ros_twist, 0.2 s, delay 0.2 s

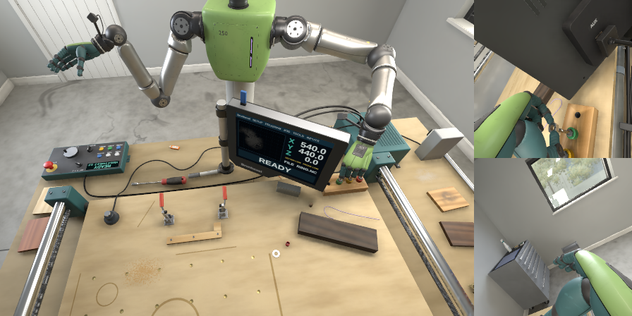R 396 -571 398, 92 -14 -37, -12 -99 8, 96, tips 15 -12 123, 21 106 124, 4 106 125, -13 107 122, -28 104 102. L 523 464 159, 4 9 -99, -88 47 1, 5, tips 18 -33 106, 18 -60 108, 6 -44 65, -10 -42 58, -22 -41 52. Camera 1066 165 884, -60 -10 -79, -16 99 -1

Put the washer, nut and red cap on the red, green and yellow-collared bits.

right_twist: {linear: {x: 0.000, y: 0.000, z: 0.000}, angular: {x: 0.00, y: 0.00, z: 0.00}}
right_gripper: {position: 0.096}
right_thumb: {thumb_x: 0.000, thumb_y: 0.000, thumb_z: 0.000}
right_index: {index_x: 0.000, index_y: 0.000, index_z: 0.000}
right_middle: {middle_x: 0.000, middle_y: 0.000, middle_z: 0.000}
right_ring: {ring_x: 0.000, ring_y: 0.000, ring_z: 0.000}
right_little: {little_x: 0.000, little_y: 0.000, little_z: 0.000}
left_twist: {linear: {x: 0.000, y: 0.000, z: -0.020}, angular: {x: 0.03, y: -0.03, z: 0.04}}
left_gripper: {position: 0.000}
left_thumb: {thumb_x: 0.000, thumb_y: 0.000, thumb_z: 0.000}
left_index: {index_x: 0.000, index_y: 0.000, index_z: 0.000}
left_middle: {middle_x: 0.000, middle_y: 0.000, middle_z: 0.000}
left_ring: {ring_x: 0.000, ring_y: 0.000, ring_z: 0.000}
left_little: {little_x: 0.000, little_y: 0.000, little_z: 0.000}
